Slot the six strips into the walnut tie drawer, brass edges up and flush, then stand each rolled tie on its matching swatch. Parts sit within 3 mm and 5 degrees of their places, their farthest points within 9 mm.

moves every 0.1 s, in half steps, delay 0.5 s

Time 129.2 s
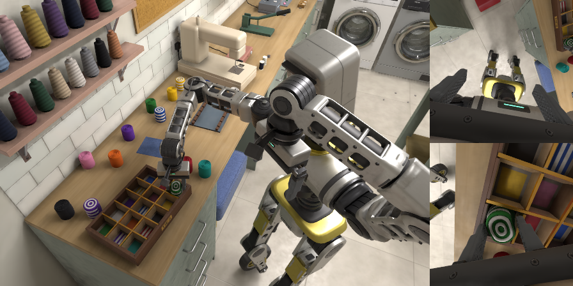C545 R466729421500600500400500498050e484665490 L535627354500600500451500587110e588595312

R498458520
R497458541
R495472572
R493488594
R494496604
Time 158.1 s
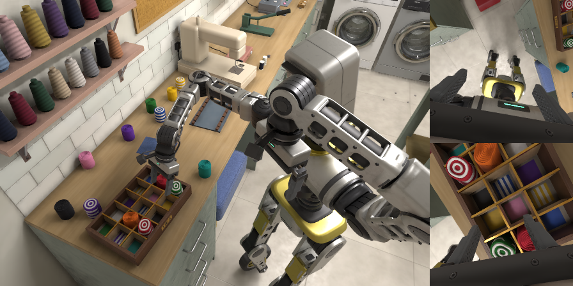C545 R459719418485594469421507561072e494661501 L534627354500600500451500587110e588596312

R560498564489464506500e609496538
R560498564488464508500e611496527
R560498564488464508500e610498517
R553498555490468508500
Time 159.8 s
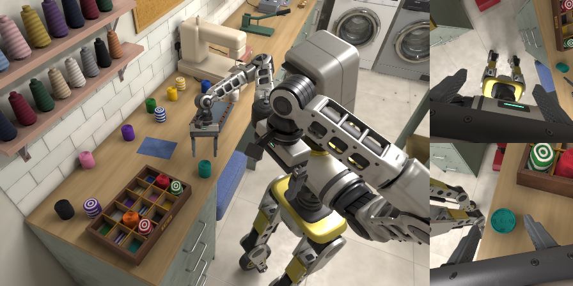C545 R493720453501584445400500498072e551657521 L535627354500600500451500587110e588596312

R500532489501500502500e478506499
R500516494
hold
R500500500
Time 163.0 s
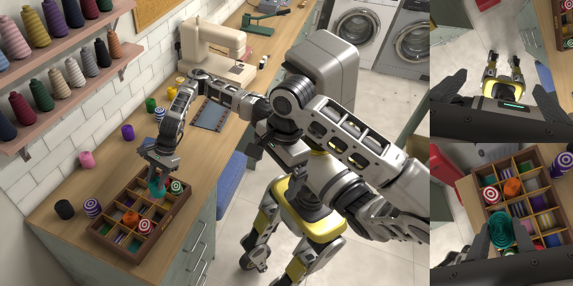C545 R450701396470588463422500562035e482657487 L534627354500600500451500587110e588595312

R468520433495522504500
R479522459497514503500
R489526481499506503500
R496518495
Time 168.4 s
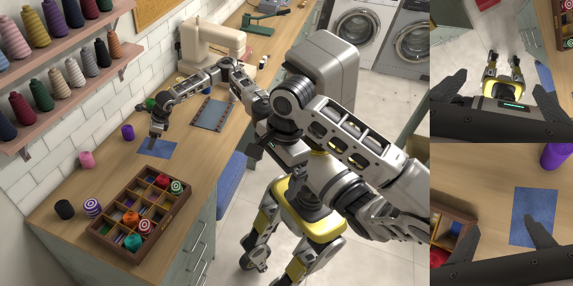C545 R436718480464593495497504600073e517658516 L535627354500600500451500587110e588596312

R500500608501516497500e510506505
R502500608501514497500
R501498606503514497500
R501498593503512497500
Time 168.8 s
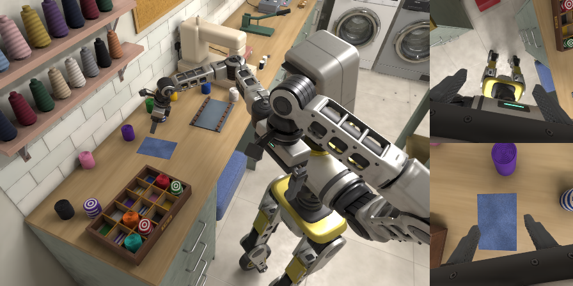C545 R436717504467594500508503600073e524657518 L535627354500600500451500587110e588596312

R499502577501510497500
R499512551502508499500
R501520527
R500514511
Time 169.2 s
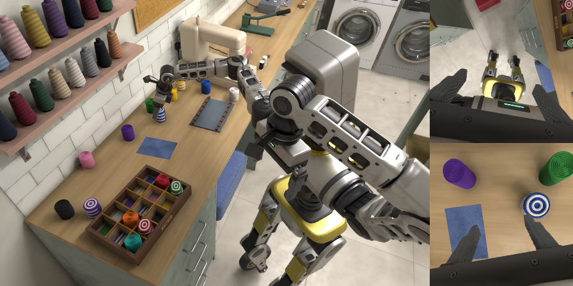C545 R436717525469595504518501598073e525658519 L535627354500600500451500587110e588596312

R499504503
hold
hold
R498514501
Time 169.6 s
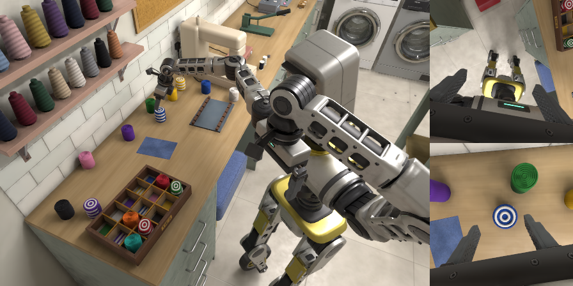C545 R436720537470595507523500597073e523658518 L534627354500600500451500587110e588596312

R496530501
R492546503
R491554503
R490546501
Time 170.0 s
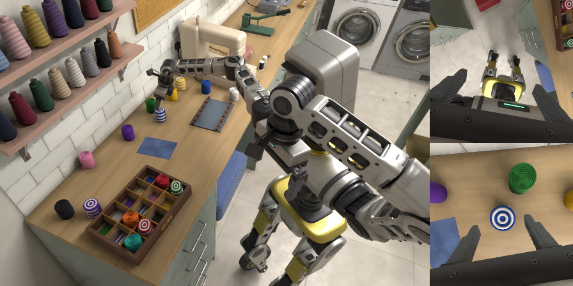C545 R436720537470595507523500597073e522658518 L535627354500600500451500587110e588596312

R494532502
R498516501
hold
hold
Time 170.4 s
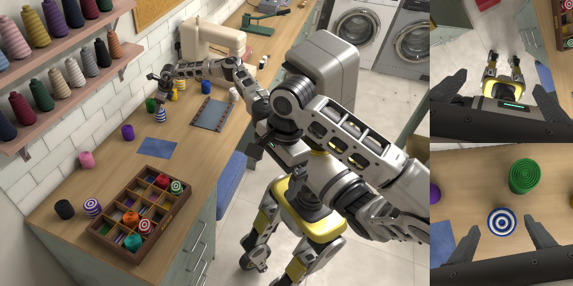C545 R434731538470595507523500597073e519658517 L534627354500600500451500587110e588596312

hold
R500500500500498500464
R500500500500496500500
hold
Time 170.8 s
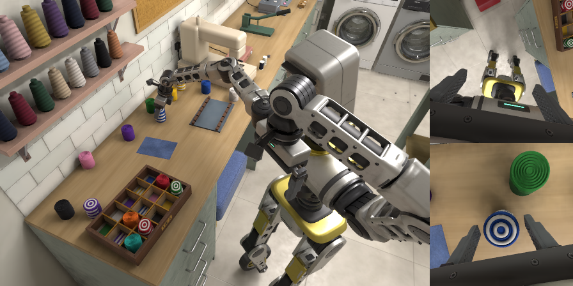C545 R434734538470595507523500597073e517659516 L535627354500600500451500587110e588596312

R500500500500500500497
hold
hold
hold
hold
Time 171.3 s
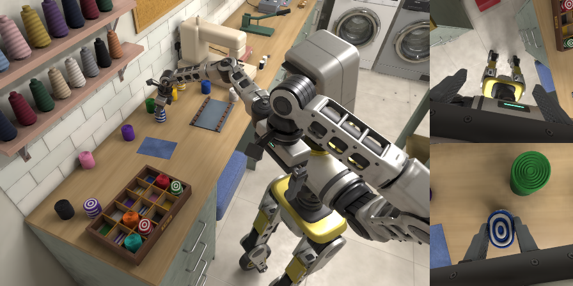C545 R434734538470595507522500598038e517659516 L535627354500600500451500587110e588596312

R500484500
R499466496
R500456477500496500500e518500509
R502456451500494500500e522500509
R503468423500492500500e518500509
R502480402499490498500e510498503
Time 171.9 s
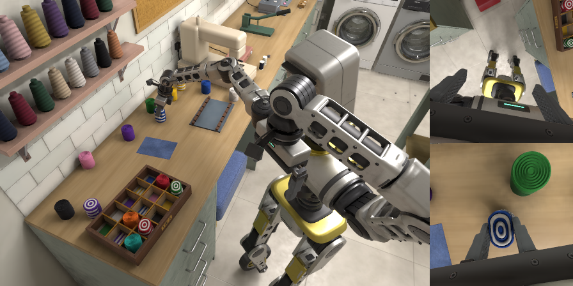C545 R434732538470595507522500598035e517659516 L534627354500600500451500587110e588596312

R502486391499488498500e502498499
R503488389500488500500e496500499
R504488391500488500500
R502486391499488498500
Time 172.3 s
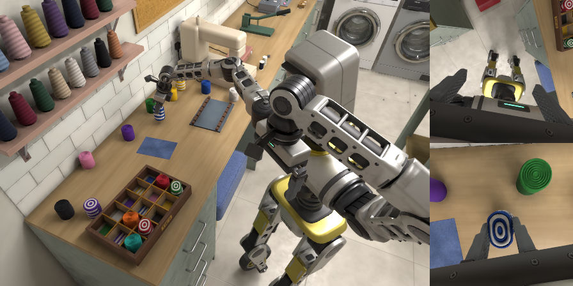C545 R434724527469595506518500598035e521658518 L535627354500600500451500587110e588595312

R502488391499488498500
R502488391500490500500
R504488391500490500500
R503486389500488500500
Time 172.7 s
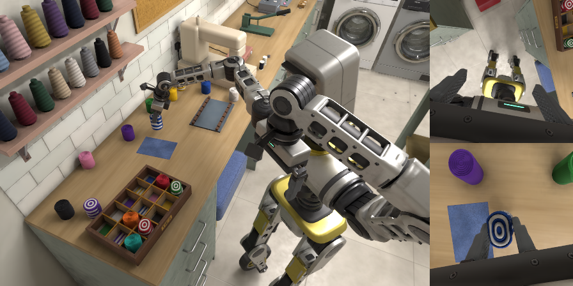C545 R435721506470595504510500599035e521658518 L534627354500600500451500587110e588595312

R502486391497488499500
R502488391498488501500
R504488391500488500500
R504486391500488500500
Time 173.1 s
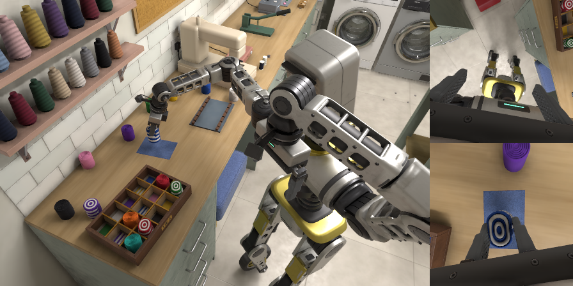C545 R435718479470595501501499600035e514658515 L535627354500600500451500587110e588595312

R502486391500488500500
R502486391500488500500e438498445
R502488391498488501500e441496440
R502488391498488501500e441494434
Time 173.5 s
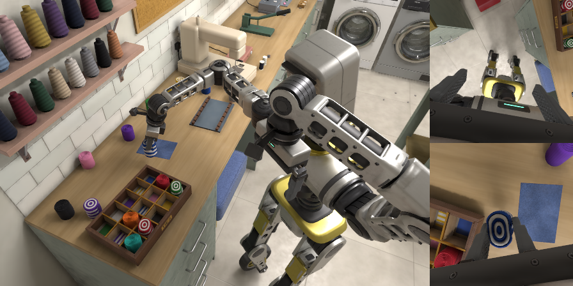C545 R436716458470595498493500600035e502659508 L534627354500600500451500587110e588595312

R502488391500488500500
R503484393501490502500
R502488404498490501500
R502492421498492501500
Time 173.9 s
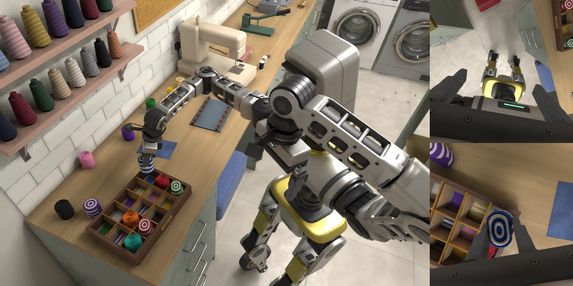C545 R436712431470595495483500599035e489660496 L535627354500600500451500587110e588595312

R503506448500494500500
R501516472
R500514489
hold
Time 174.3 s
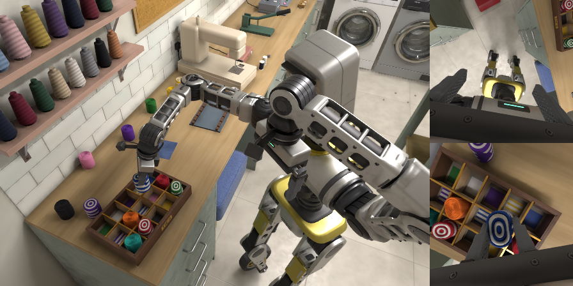C545 R437710411470595493476500597035e478659480 L534627354500600500451500587110e588595312

hold
hold
R500512500
R500528500
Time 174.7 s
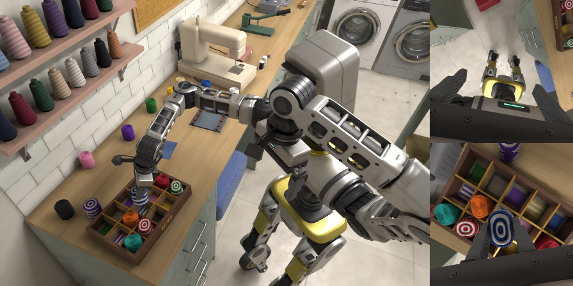C545 R437712401471595492473500596035e475660474 L534627354500600500451500587110e588595312

R500540500
R500546500
R500548500
R500546500
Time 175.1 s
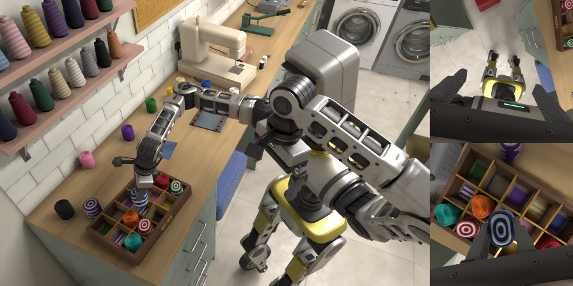C545 R437712400471595492472500596035e475660474 L535627354500600500451500587110e588595312

R500538500
R500528500
R500514500
hold
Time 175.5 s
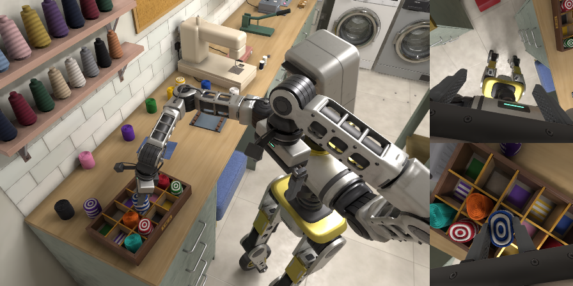C545 R437721401471595492472500596035e475664473 L534627354500600500451500587110e588595312

hold
R500500500500498500514
hold
hold
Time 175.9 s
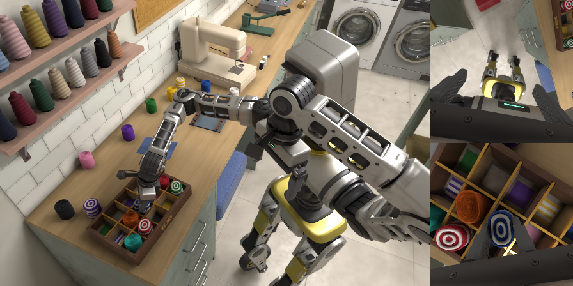C545 R437729400471595492472500596035e475667473 L534627354500600500451500587110e588595312

hold
hold
hold
R500482500500502500523
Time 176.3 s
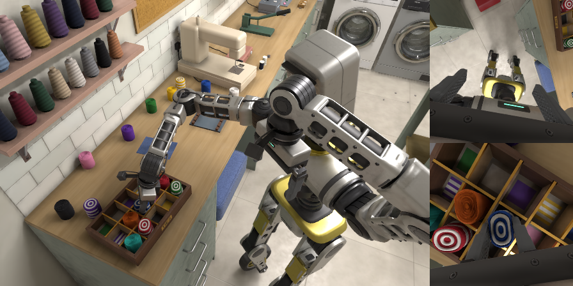C545 R437729400471595492472500596049e475667473 L535627354500600500451500587110e588595312

R499466504
R495458523500500500500
R489460548500498500500
R483474578501496497500e528482560
R478490599502496495500e534484567
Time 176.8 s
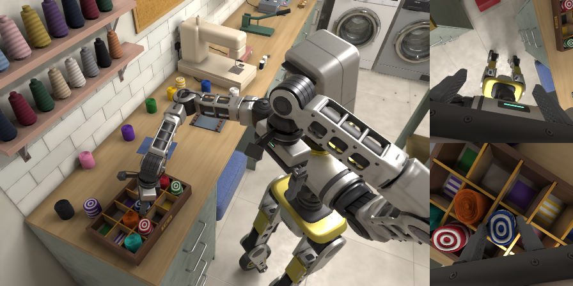C545 R437727400471595492472500596064e475666473 L534627354500600500451500587110e588595312

R476498608
R476500608503498497500
R476498606503496497500
R476498606502496495500
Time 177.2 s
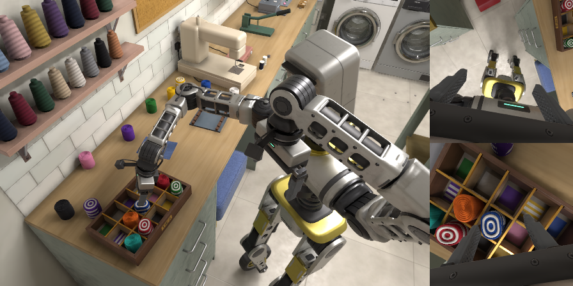C545 R434719413472596492471500596072e479663481 L535627354500600500451500587110e588595312

R476498608
R476500608503498497500
R476498608503496497500
R476498606502496495500
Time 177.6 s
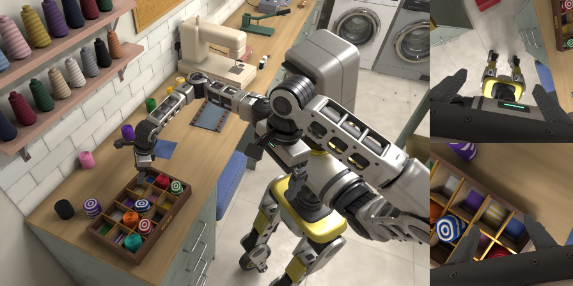C545 R430719434474596492469499595072e488661495 L535627354500600500451500587110e588595312

R476500606
R476500606501496497500
R476498608503496497500
R478498607503496497500
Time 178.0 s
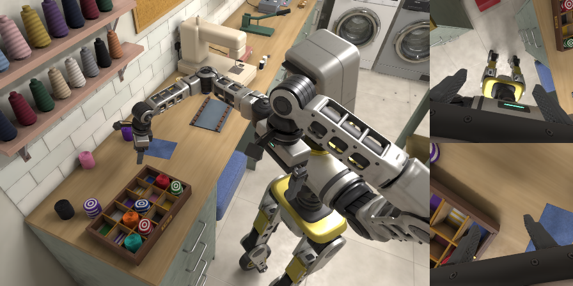C545 R424718461477597493466499594072e496660503 L535627354500600500451500587110e588595312

R478498607503496497500
R482498606502496495500
R493498606
R506498608503498497500
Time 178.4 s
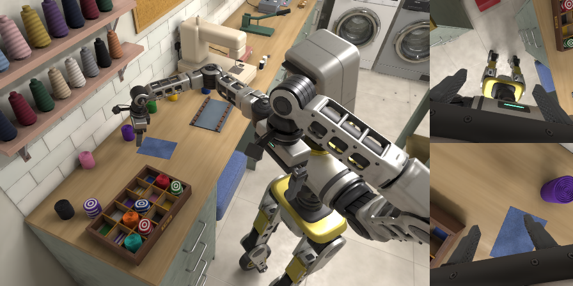C545 R419718482480598494464498593072e499660506 L535627354500600500451500587110e588595312

R527498607503496497500
R543500599502496495500
R561500591502496495500
R576498577503496497500
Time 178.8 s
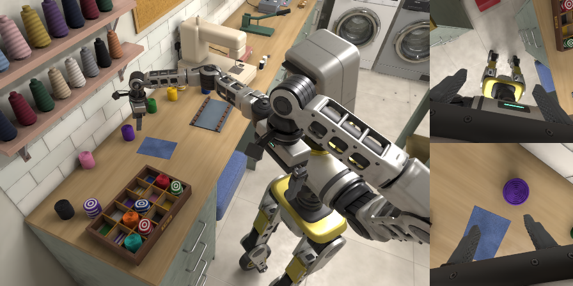C545 R416718505483598494462499592072e497660504 L534627354500600500451500587110e588595312

R589498566503496497500e577488549
R595500558501496496500e582492546
R597500553501498496500e583496539
R598500548501498496500
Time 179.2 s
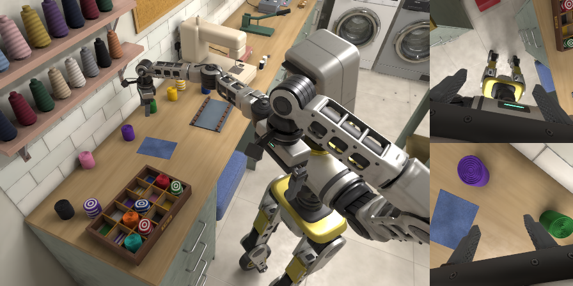C545 R427718529487599496459498591072e501660507 L534627354500600500451500587110e588595312

R600500550502496495500
R600500550
R600500550501496496500e579498513
R598500548501496496500
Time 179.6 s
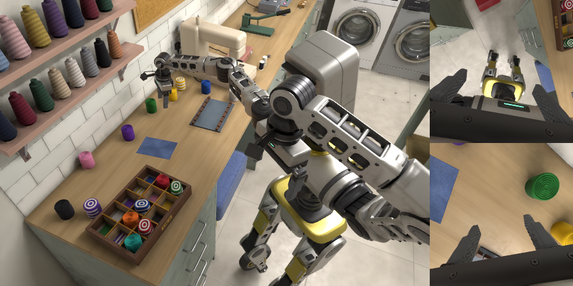C545 R448717541489599497457498590072e519658517 L534627354500600500451500587110e588596312

R598502548501496496500
R598500550501498496500
R598500550501498496500
R600500550501496496500e552500497
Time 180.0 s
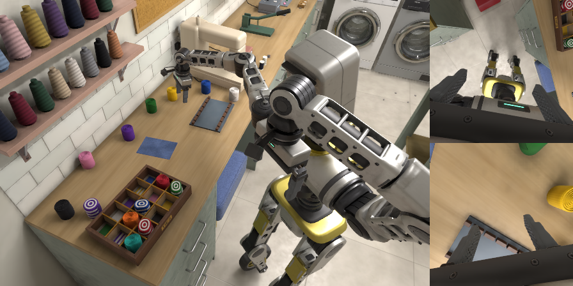C545 R470717552492600498454498589072e537656521 L535627354500600500451500587110e588595312

R600500550501496496500e552504492
R598498550502498495500e544502493
R598500550502498495500
R596500549501496496500
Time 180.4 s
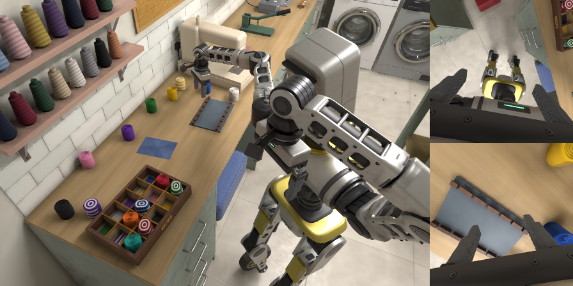C545 R489718562495600498452499588072e550654521 L535627354500600500451500587110e588595312

R585500544
R572504536501498497500
R547512524
R524520513
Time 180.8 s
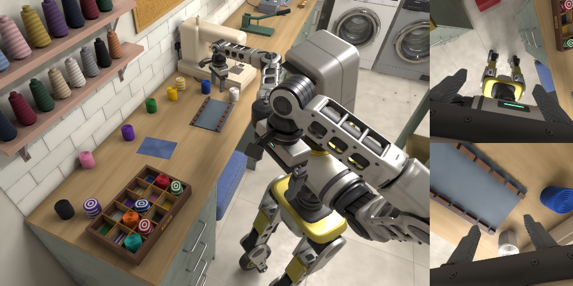C545 R511718572498600500450499587072e560655520 L535627354500600500451500587110e588596312

R508514506
hold
R499500498
hold
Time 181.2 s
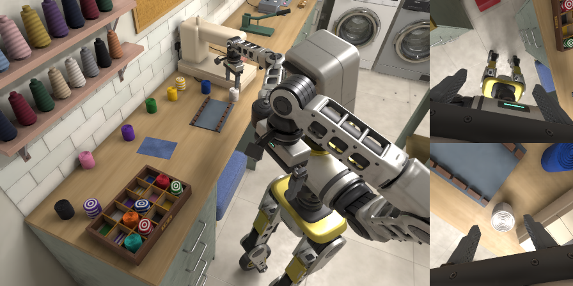C545 R527719580500600500448500586072e564656519 L535627354500600500451500587110e588596312

hold
R501516502
R503532501
R501546502
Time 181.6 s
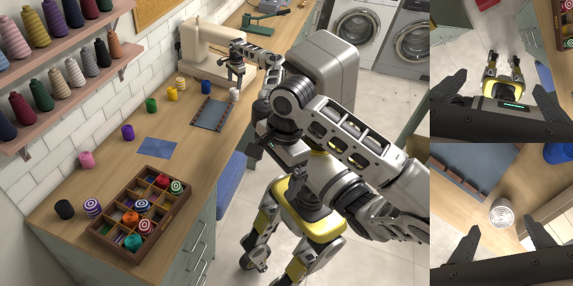C545 R528720581500600500448500586072e564656519 L535627354500600500451500587110e588596312

R501554502
R500546500
R500532500
R500516500
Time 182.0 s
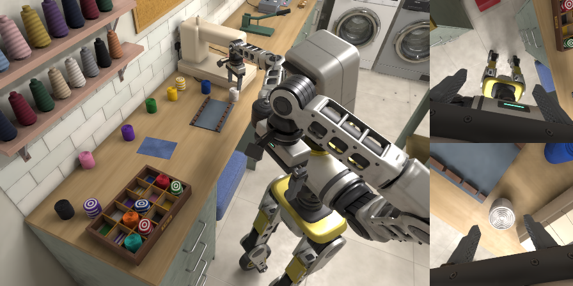C545 R528725581500600500448500586072e564658519 L535627354500600500451500587110e588596312

R500506500
hold
hold
R500500500500498500465
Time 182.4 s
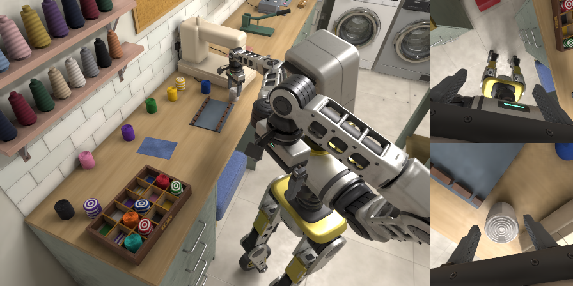C545 R528734581500600500448500586072e562663519 L535627354500600500451500587110e588596312

R500500500500496500500
R500500500500496500500
R500500500500498500497
hold
hold
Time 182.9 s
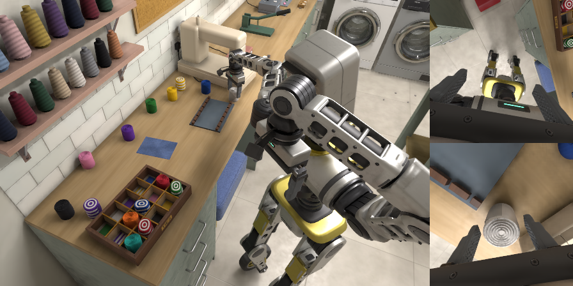C545 R528734581500600500448500586071e562664519 L535627354500600500451500587110e588596312

hold
hold
R500482500e506496498
R497466497e508488499
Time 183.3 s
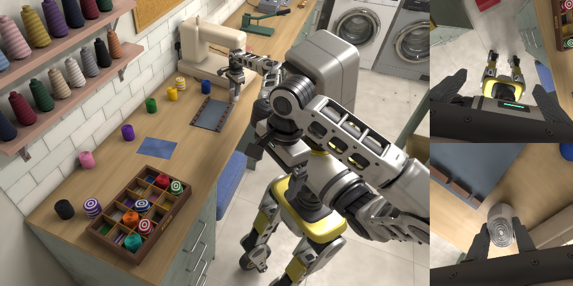C545 R528734581500600500446500584035e562664519 L535627354500600500451500587110e588596312

R483456483
R464456464
R442466444
R427478430
R420482424e494484502
R420484424e490488501
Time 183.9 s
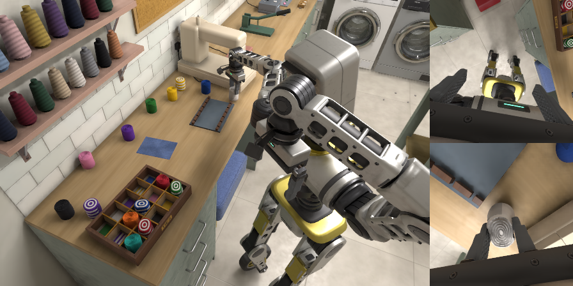C545 R527728580500600500446500584035e564661519 L535627354500600500451500587110e588596312

R422484423e480490505
R422484423e474488505
R420484424500502500500e465492508
R420484424e458498508
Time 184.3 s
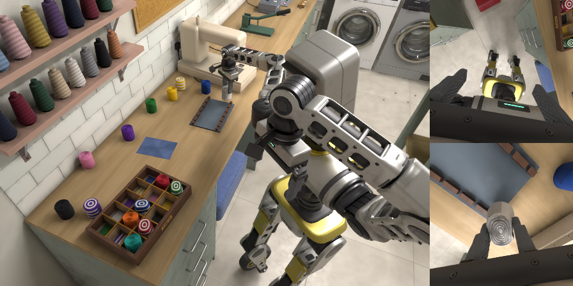C545 R512722565500600500446500584035e565655519 L534627354500600500451500587110e588595312

R420484424
R423486425
R422484423
R422484423e435504502
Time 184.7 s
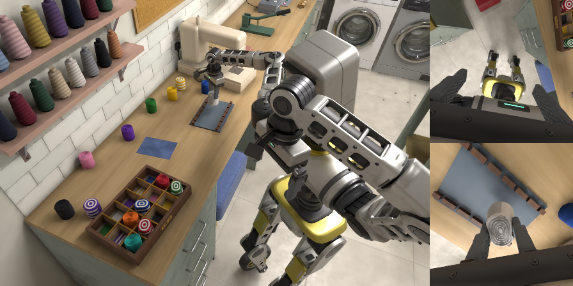C545 R497719551500600500446500584035e560653520 L535627354500600500451500587110e588595312

R422484422e432508499
R424484421e428510495
R427484420e427512492
R430486416
